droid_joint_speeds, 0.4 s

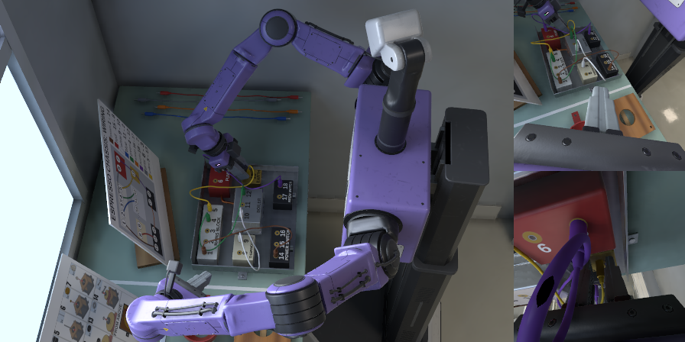R joints 111 19 40 88 117 88 12, 417 -130 57, -54 0 -84, 0 -100 0, 19. L joints 148 43 1 93 38 -105 84, 427 292 238, -35 -74 -57, -91 42 0, 0. Torso joints 701. Base. Camera 164 906 1624, 11 -55 -83, -99 -15 -3

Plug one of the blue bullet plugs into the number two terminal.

[0.21, 0.00, 0.04, -0.09, -0.02, 0.27, -0.15, 0.79, 0.01, 0.00, 0.00, 0.01, 0.00, 0.00, 0.00, 0.99, 0.000, 0.000, 0.000, 0.000]
